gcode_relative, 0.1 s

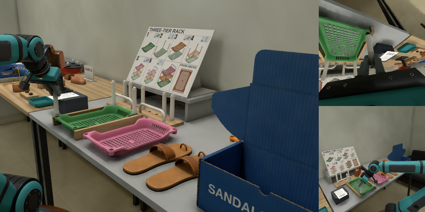R 243 212 916, 38 47 -80, -76 65 2, 16. Base. Camera 91 -925 1195, 44 85 -29, 89 -46 1

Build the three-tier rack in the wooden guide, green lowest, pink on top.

G91 G1 X0.5 Y-0.4 Z-3.2 A0.0 B0.0 C0.0 S0.0
